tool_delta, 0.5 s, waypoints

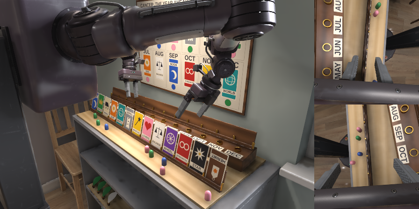R 112 332 768, -45 87 17, 74 26 62, 110. L -128 348 1051, 9 88 -47, -74 -26 -62, 34. Base. Camera 1428, -1 36 93, 100 2 0

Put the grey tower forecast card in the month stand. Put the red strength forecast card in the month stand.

R498499499500500500500 L502501500500500500500 B499499502
